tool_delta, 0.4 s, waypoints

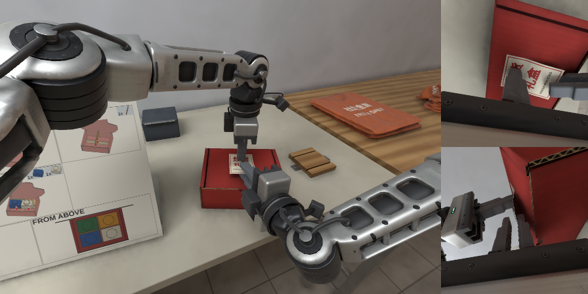R 56 302 326, -32 16 93, 0 98 -17, 12. L 53 309 391, 0 100 1, -3 1 -100, 0. Base. Head 0 36. Camera 392, 0 59 81, 100 0 0

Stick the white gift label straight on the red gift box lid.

R500499495500500500499 L500500505499500500501 B500500500 E499501
